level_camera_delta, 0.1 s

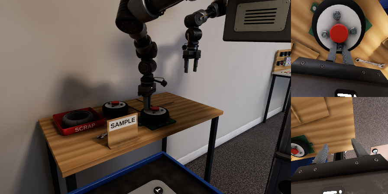R 280 188 1141, 0 100 0, 80 0 60, 70. L 12 341 900, 0 100 0, -47 0 -88, 19. Base. Camera 1255, 0 30 95, 100 -1 0

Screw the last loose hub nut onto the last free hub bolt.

R500500500 L499500497499439500509 B500500500
